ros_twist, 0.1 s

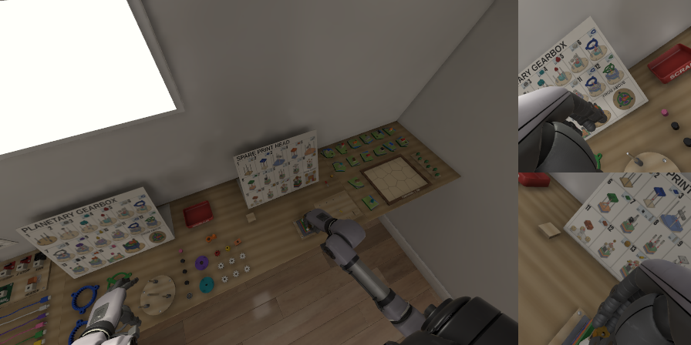R 319 -331 105, -1 1 -100, 100 9 0, 9, tips 15 35 124, 21 58 125, 5 60 125, -12 41 57, -27 39 52. L 369 320 220, 0 0 -100, -100 0 0, 96, tips 15 12 123, 26 -105 124, 5 -106 125, -16 -106 122, -40 -102 103. Base. Head -28 58. Camera 221 -32 910, 47 -25 -85, -47 -88 0

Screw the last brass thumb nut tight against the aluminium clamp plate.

right_twist: {linear: {x: 0.000, y: 0.000, z: 0.000}, angular: {x: 0.00, y: -0.01, z: -0.06}}
right_gripper: {position: 0.000}
right_thumb: {thumb_x: 0.000, thumb_y: 0.000, thumb_z: 0.000}
right_index: {index_x: 0.000, index_y: 0.000, index_z: 0.000}
right_middle: {middle_x: 0.000, middle_y: 0.000, middle_z: 0.000}
right_ring: {ring_x: 0.000, ring_y: 0.000, ring_z: 0.000}
right_little: {little_x: 0.000, little_y: 0.000, little_z: 0.000}
left_twist: {linear: {x: 0.000, y: 0.000, z: 0.000}, angular: {x: 0.00, y: 0.00, z: 0.00}}
left_gripper: {position: 0.096}
left_thumb: {thumb_x: 0.000, thumb_y: 0.000, thumb_z: 0.000}
left_index: {index_x: 0.000, index_y: 0.000, index_z: 0.000}
left_middle: {middle_x: 0.000, middle_y: 0.000, middle_z: 0.000}
left_ring: {ring_x: 0.000, ring_y: 0.000, ring_z: 0.000}
left_little: {little_x: 0.000, little_y: 0.000, little_z: 0.000}
cmd_vel: {linear: {x: 0.000, y: 0.000}, angular: {z: 0.00}}
head: {pan: 0.00, tilt: 0.00}
